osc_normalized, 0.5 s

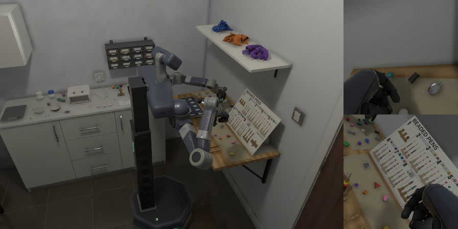R 321 -231 1123, 0 0 -100, 87 50 0, 12, tips 18 28 106, 17 66 108, 6 43 74, -10 40 66, -21 39 60. L 587 231 962, 13 -12 -98, -81 -58 -4, 17, tips 18 -25 107, 17 -69 108, 7 -43 74, -10 -40 66, -21 -39 60. Base. Camera -297 -1358 2062, 23 79 -57, 96 -28 0

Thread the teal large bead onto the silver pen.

[0.000, 0.000, 0.000, 0.000, 0.000, 0.000, 0.75, 0.000, 0.000, 0.000, 0.000, 0.000, 0.000, 0.000, 0.000, 0.000, 0.000, 0.000, 0.000, 0.000, 0.000, 0.000, 0.451, 0.554, -0.197, -0.084, -0.030, 0.441, 0.65, 0.000, 0.000, 0.000, 0.000, 0.000, 0.000, 0.000, 0.000, 0.000, 0.000, 0.000, 0.000, 0.000, 0.000, 0.000, 0.000, 0.000, 0.000]
